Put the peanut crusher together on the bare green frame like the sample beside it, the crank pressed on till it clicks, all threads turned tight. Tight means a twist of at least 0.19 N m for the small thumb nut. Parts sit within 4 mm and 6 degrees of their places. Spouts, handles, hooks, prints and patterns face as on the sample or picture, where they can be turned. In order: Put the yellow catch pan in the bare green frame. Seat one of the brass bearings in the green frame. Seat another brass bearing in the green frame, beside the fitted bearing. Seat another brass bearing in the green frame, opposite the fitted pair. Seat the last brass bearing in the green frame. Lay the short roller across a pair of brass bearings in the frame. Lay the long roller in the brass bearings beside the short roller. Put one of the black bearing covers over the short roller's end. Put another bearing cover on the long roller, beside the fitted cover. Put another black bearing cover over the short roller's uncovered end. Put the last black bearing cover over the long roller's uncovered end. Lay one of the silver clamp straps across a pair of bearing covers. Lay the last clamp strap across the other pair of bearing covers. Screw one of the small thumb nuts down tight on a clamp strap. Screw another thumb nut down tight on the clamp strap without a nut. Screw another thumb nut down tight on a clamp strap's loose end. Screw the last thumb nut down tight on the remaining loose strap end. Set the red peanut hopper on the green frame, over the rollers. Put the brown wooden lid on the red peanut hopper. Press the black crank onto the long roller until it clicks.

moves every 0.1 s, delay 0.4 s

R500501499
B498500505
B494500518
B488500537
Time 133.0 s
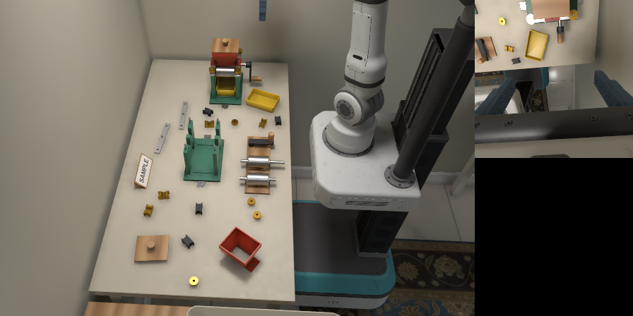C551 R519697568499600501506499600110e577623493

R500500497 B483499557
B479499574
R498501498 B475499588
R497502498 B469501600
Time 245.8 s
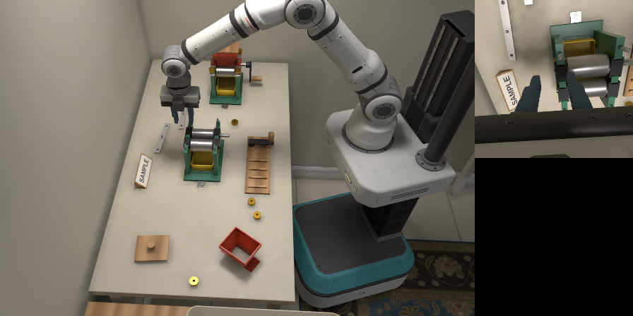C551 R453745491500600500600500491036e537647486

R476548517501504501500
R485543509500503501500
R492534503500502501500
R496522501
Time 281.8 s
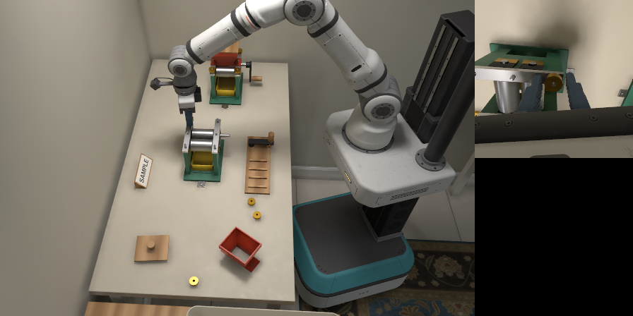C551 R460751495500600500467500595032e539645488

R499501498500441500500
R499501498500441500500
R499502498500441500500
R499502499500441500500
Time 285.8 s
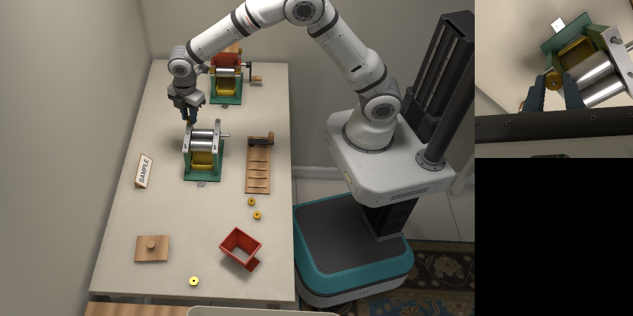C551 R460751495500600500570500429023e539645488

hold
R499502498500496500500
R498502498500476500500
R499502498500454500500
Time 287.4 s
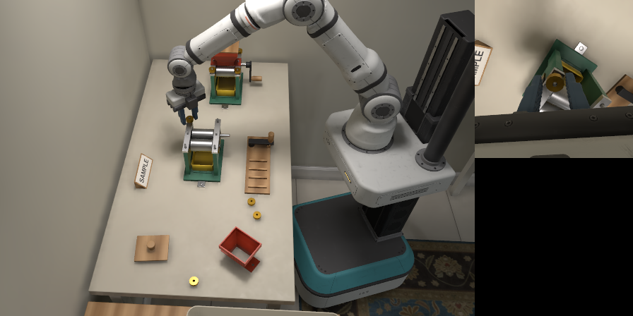C551 R460751495500600500569500572031e539645488

R499502499500441500500
R500501499500441499500
R500501499500441499500
R500502498500441500500
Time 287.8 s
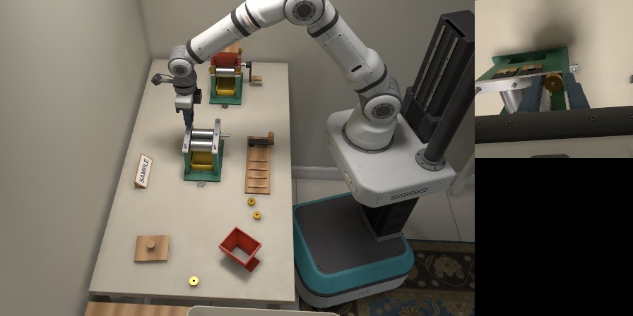C551 R460751495500600500489500599031e539645488

R500502498499441500500
R499501499499441500500
R498502499500441500500
R499502498500441500500
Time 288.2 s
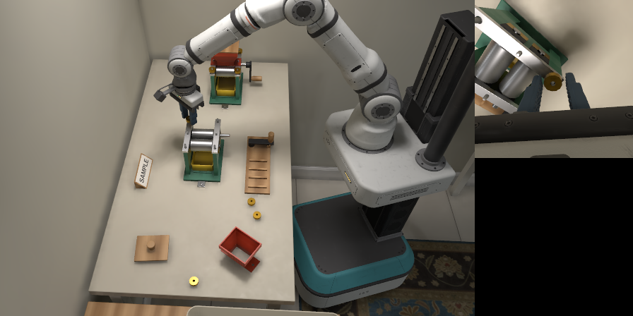C551 R460751495500600500417500555031e539645488

R500502498500441500500
R500501499500445500468
R500501499500465500500
R499501499
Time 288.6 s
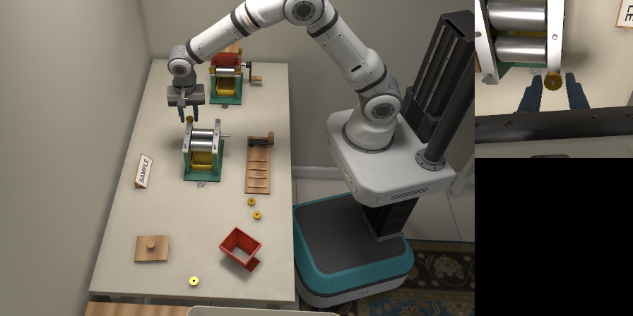C551 R460751495500600500404500472031e539645488

hold
R499502499500500500500
hold
hold
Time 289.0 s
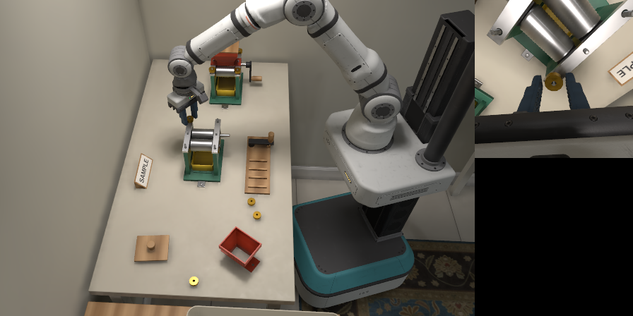C551 R460751495500600500431500427031e539645488

hold
hold
hold
hold
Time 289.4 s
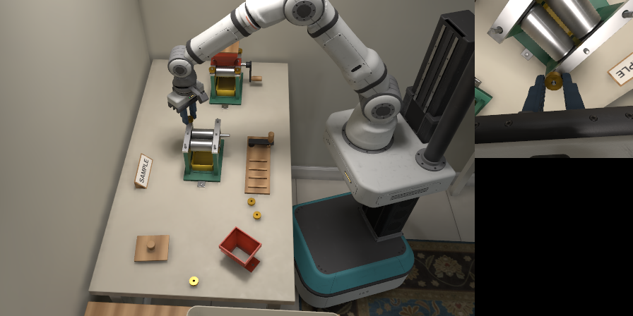C551 R460751495500600500432500427023e539645488

hold
hold
hold
R500503499500523500500
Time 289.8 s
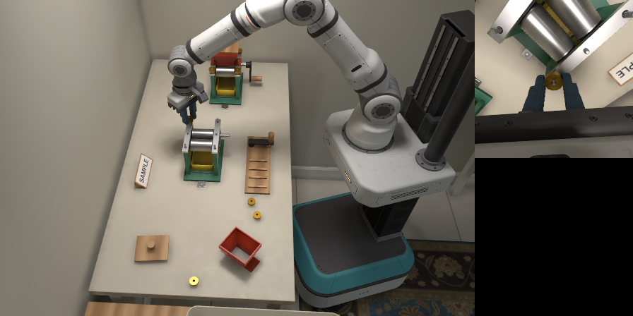C551 R460751495500600500432500427023e539645488

R500503499500546500500
R499503499501556500500
R499503498501557499500
R499503498500557499500
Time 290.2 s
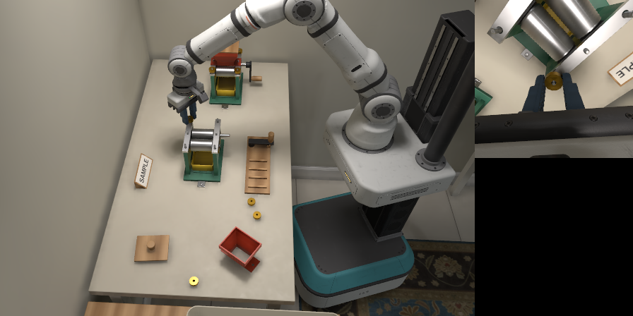C551 R460751495500600500423500436023e539645488

R499503498500557500500
R498503498501556500500
R498503498501556500500
R498503498501557500500
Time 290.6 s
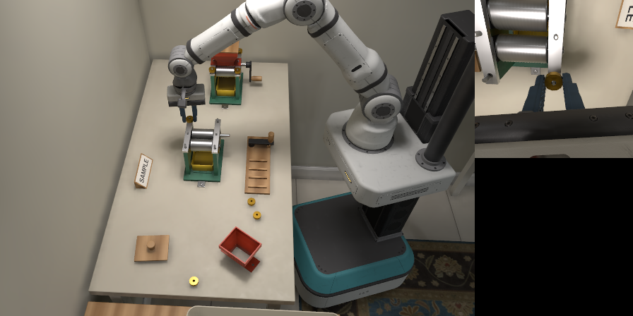C551 R460751496500600500401500513023e539645488

R498503499500557500500
R498503499500557500500
R498503499501557500500
R498503499501557500500
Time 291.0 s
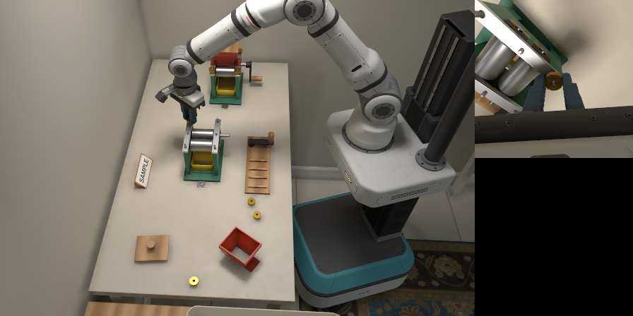C551 R460751495500600500443500582023e539645488

R498503500501555500500
R498503500501545500500
R498503500501535500500
R498503500501530500500
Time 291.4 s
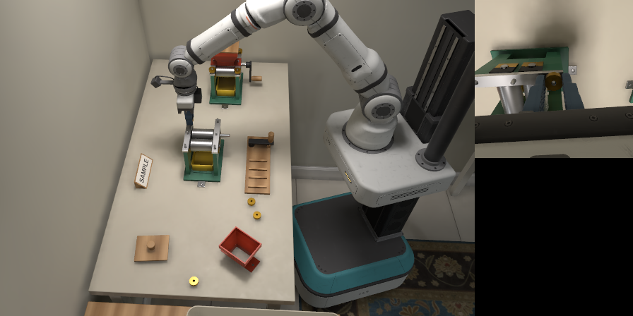C551 R460751495500600500522500598022e539645488

R498502500501529500500
R498502500501529500500
R498502500501529500500
R498502500501529500500
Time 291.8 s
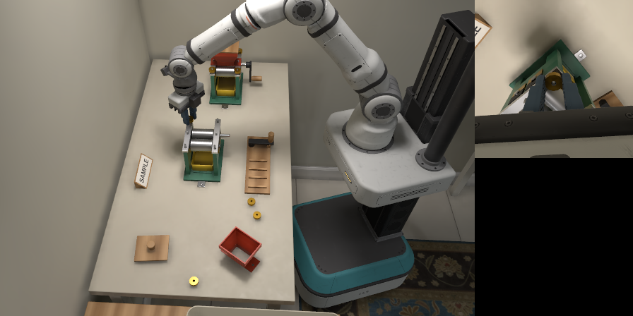C551 R460751495500600499571500570022e539645488

R498502500501529500500
R498502500501529500500
R499502500501529500500
R499502500501530500500
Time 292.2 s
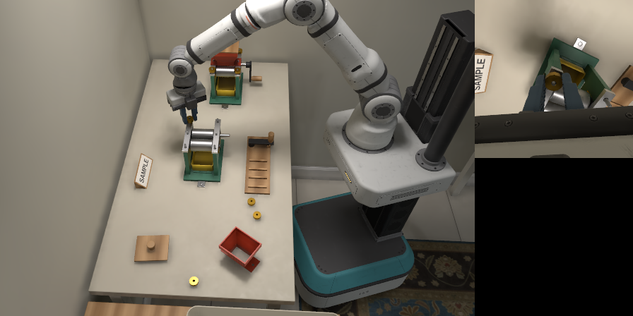C551 R460751495500600499594500535022e539645488

R499502500501530499500
R499502500501529499500
R499502500501528500500
R499502500501522500500
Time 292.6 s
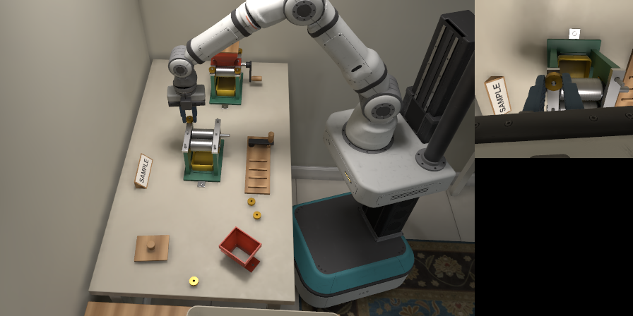C551 R460751495500600499599500488022e539645488

R499502500501514500500
R499502500501511500500
R499502500501511500500
R499502500501510500500
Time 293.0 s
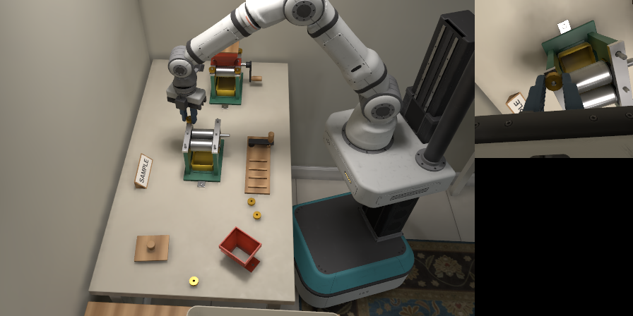C551 R460751495500600500590500457022e539645488

R499502500501510500500
R499502500500511500500
R499502500500511500500
R499502500501510500500
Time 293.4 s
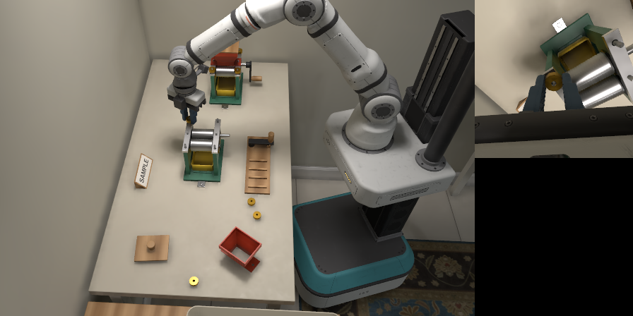C551 R460751495500600500583500445022e539645488

R499502500501510500500
R499502499500497500500 B500500500
hold
hold
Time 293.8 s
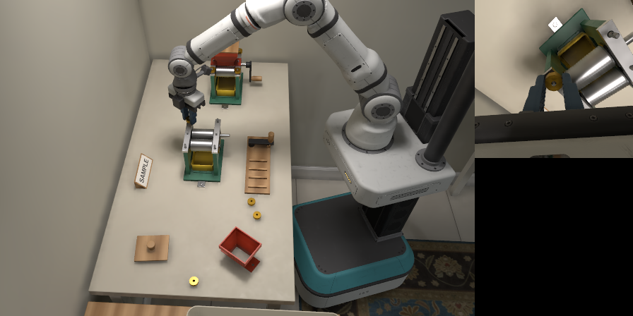C551 R460751495500600500575500434022e539645488

hold
hold
R499502499500510500500
R499502499500520500500
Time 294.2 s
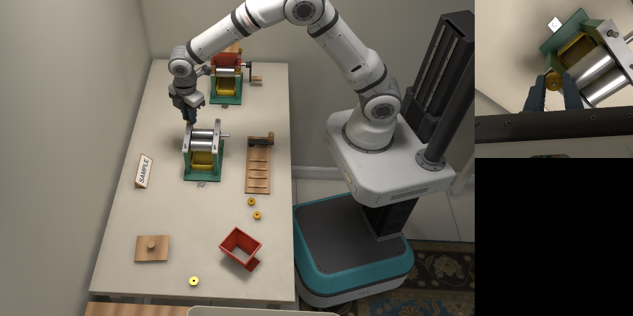C551 R460751495500600500576500435022e539645488

R499502499500517500500
hold
hold
R499501499500501500512
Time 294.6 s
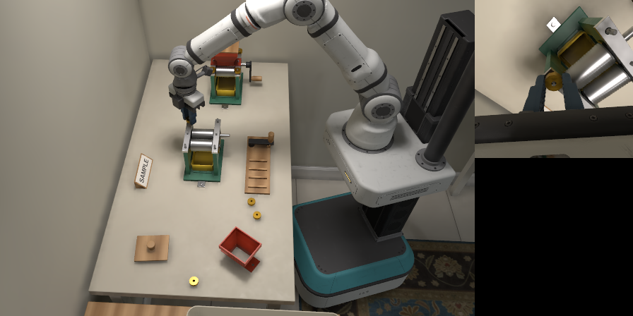C551 R460751495500600499567500426022e539645488

hold
hold
hold
hold
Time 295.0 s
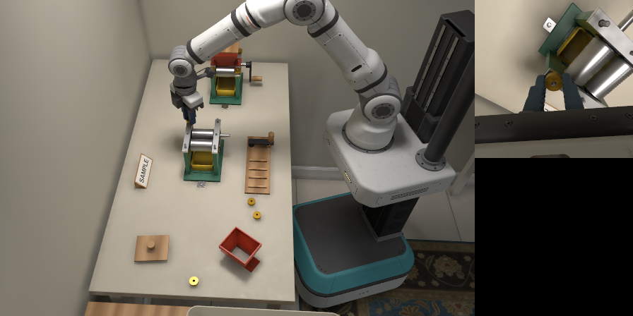C551 R460751495499600499563500423022e539645488

R500502498
R500501498500501500508
R499495498
R500488498501498500500
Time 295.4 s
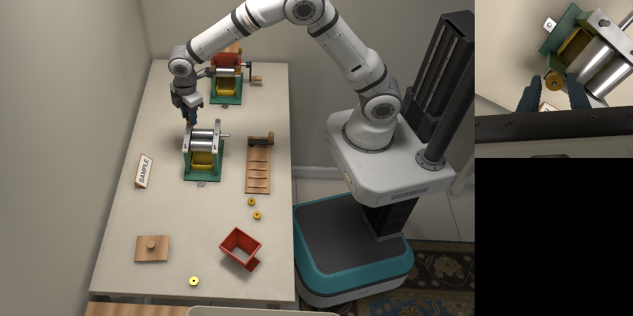C551 R460751495499600499563500422034e539645488

R505480492501490500500
R513477483500481499500
R524482470500472499500
R534491459500466500500
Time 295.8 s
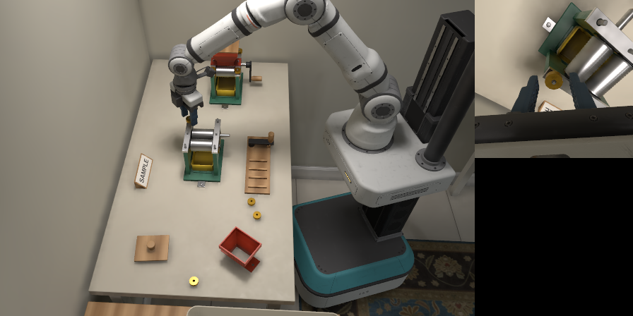C551 R460747495499600500565500424042e540644488

R539500452500462500500
R540507451500461500500
R539513452500461499500
R539517452500461499500
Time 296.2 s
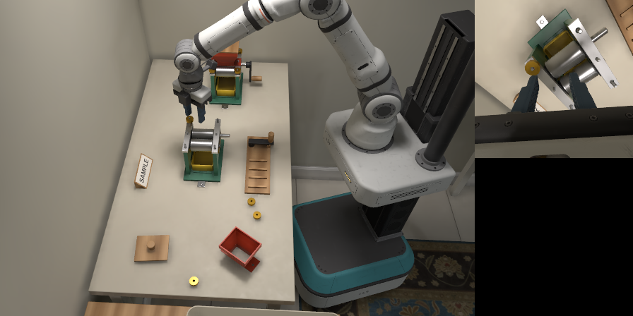C551 R469741484499600500588500452042e550637483

R538522453500461499500
R538526455500462499500
R536532457499462499500
R533537459499462499500
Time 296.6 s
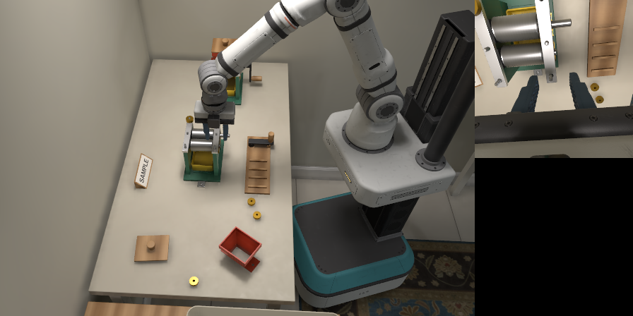C551 R487745464499600500600501508042e560632476

R527541466500464499500
R521542474500467500500
R513537483499474500500
R507529491499482499500
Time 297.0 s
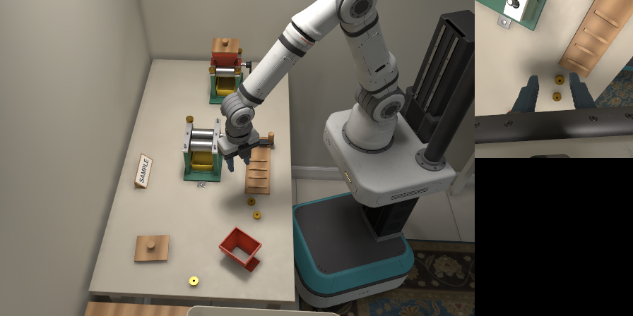C551 R502757445500600500579500561042e561633467

R502519496500489499500
R500512498500494500500
hold
R500503499500499500500
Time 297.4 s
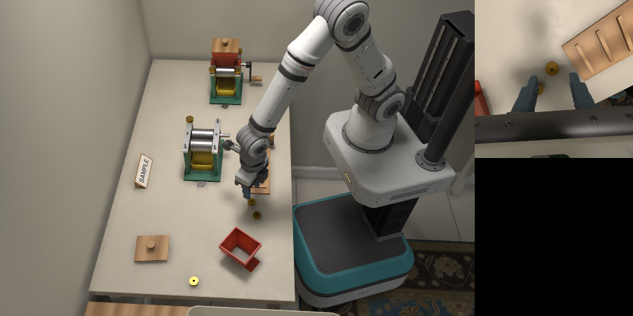C551 R509773438500600500548500588042e555638459

hold
R499503499
hold
hold
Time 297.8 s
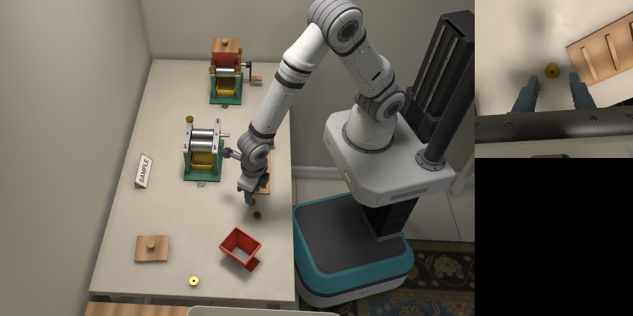C551 R509775437500600500544500590042e553639458

hold
hold
R499506498
R499511497
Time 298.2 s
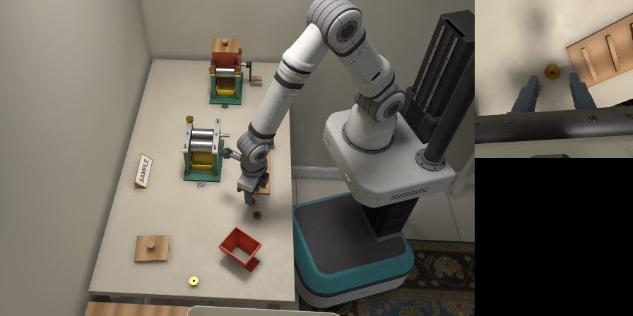C551 R509775438500600500544500590042e553640458

R498515497500501500500
R498516498
R499515499
R500512499
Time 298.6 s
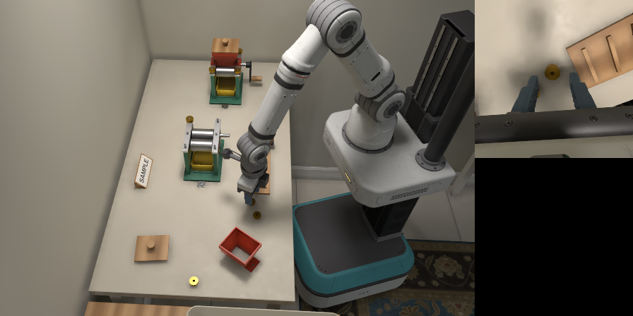C551 R509777437500600500544500590042e551641457

hold
hold
hold
R499502499500500500460
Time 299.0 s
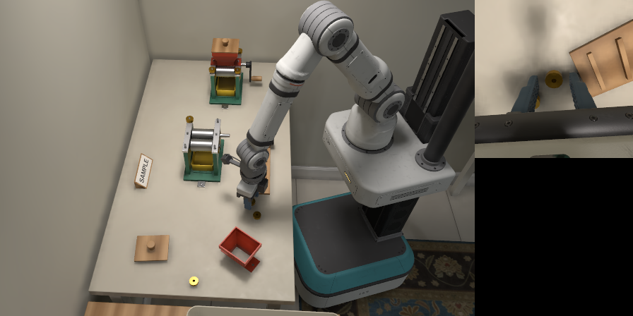C551 R509783437500600500545500589042e548644455

R499502499500500500460
R499502499500500500460
R500501498500500500460
hold
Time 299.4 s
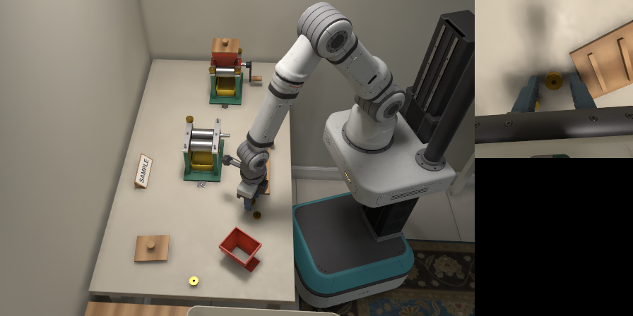C551 R509783437500600500545500589042e547644455

hold
hold
hold
hold
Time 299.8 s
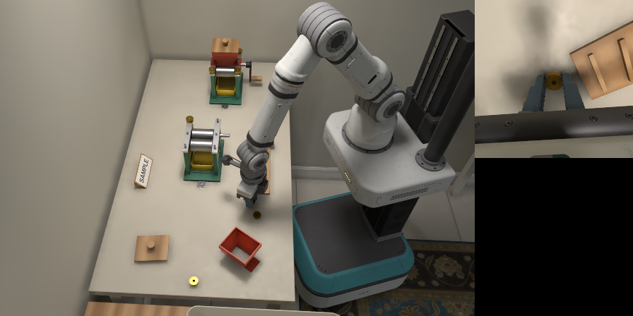C551 R509783437500600500545500589022e548644455

hold
R499496499500497500500
R499490500500491500500
R498481503500480500500
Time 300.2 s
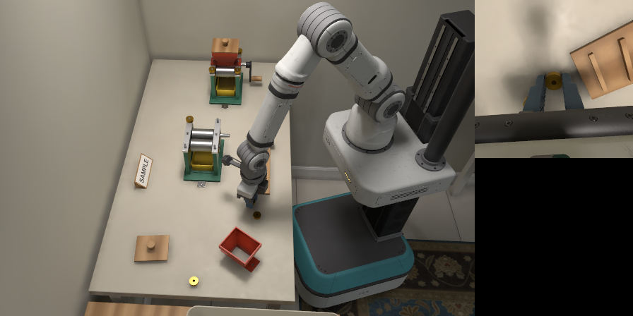C551 R509783437500600500545500589022e548644455

R496475506500469500500
R493471512501462499500
R491471517501458499500
R488473521500456500500
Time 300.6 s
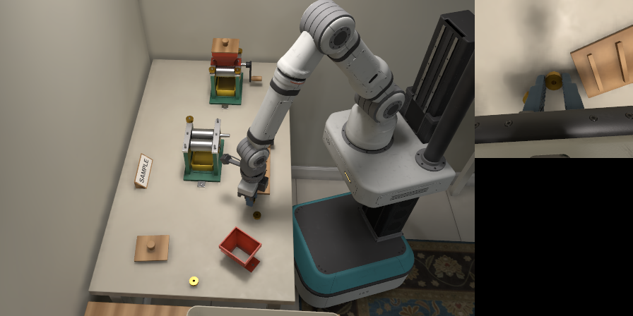C551 R508778438499600499531501595022e551641457

R487475524500455500500
R487478526500455500500
R486480527500456500500
R485482528500456500500
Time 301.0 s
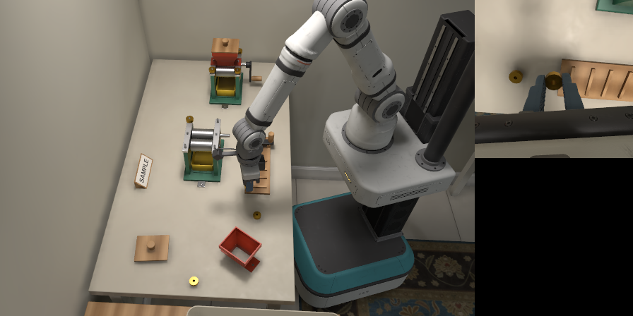C551 R505766445500600500471500596022e557635465

R485483528501456500500
R485484529501455500500
R485485530500455500500
R484487531500456500500
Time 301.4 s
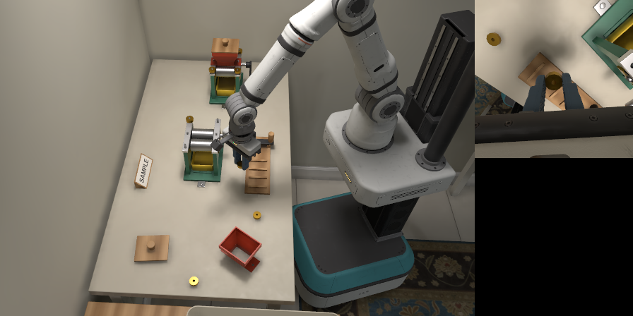C551 R499756457500600499419500558022e561632473

R484489531500456500500
R484490531500455500500
R484491532500455500500
R483493532500456500500
